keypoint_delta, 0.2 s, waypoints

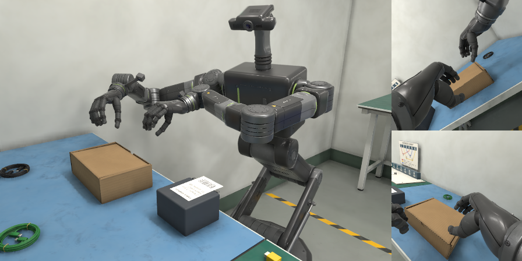R -288 303 1008, 17 80 -58, -51 -43 -74, 47, tips 15 16 125, 21 78 126, 4 78 125, -12 78 122, -28 80 109. L -148 330 1023, -49 81 -33, 67 59 45, 38, tips 15 -20 124, 21 -73 125, 4 -73 125, -13 -74 122, -27 -76 109. Base. Camera 459, 0 31 95, 100 0 0

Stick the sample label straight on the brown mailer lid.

R495504495504502504499499497t500500500i500500500m500500500r500500500l500500500 L495503495505503503498499498t500500500i500500500m500500500r500500500l500500500 B500500500
